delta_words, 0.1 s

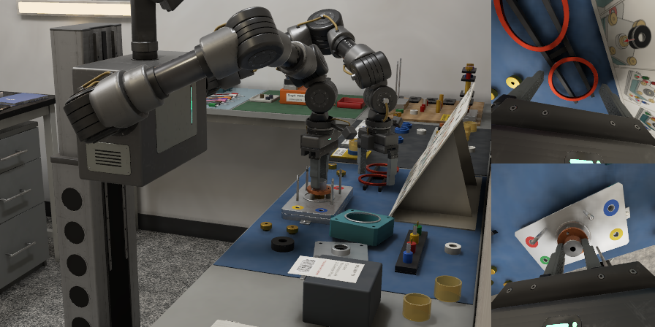R 176 500 1592, 0 100 0, -51 0 -86, 33. L 346 537 1763, 0 100 0, 50 0 -87, 106. Base. Camera 566, 0 28 96, 100 0 0

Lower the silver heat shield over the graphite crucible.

R down 1 open 11 L down 2 tipaway 0 close 19 B500500500
